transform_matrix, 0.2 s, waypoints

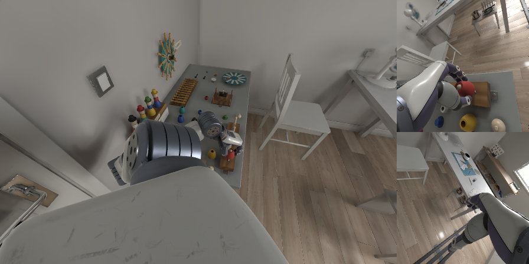R 621 66 1240, 0 0 -100, 100 0 0, 96, tips 15 -12 123, 21 106 124, 4 106 125, -13 107 122, -28 104 102. L 336 381 870, 0 0 -100, -100 9 0, 34, tips 14 -22 124, 24 -70 125, 6 -71 125, -10 -43 56, -22 -42 51. Base. Head 71 48. Camera 76 74 1434, 22 63 -75, 94 -33 0
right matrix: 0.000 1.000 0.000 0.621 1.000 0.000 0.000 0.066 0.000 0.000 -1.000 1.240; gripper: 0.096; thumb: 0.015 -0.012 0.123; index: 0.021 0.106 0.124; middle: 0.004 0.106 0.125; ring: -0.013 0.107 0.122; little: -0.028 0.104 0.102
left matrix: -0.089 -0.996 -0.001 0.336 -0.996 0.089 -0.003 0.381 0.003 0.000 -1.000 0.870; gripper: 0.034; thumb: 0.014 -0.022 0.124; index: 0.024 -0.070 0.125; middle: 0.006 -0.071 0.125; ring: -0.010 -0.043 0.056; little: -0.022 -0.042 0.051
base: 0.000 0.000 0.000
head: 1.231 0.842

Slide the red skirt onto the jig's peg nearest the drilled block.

right matrix: -0.001 1.000 0.000 0.621 1.000 0.001 0.000 0.066 0.000 0.000 -1.000 1.240
left matrix: -0.087 -0.996 0.001 0.336 -0.996 0.087 -0.005 0.381 0.005 -0.002 -1.000 0.835; gripper: 0.019; thumb: 0.016 -0.039 0.120; index: 0.023 -0.062 0.123; middle: 0.006 -0.064 0.123; ring: -0.010 -0.042 0.056
head: 1.227 0.842
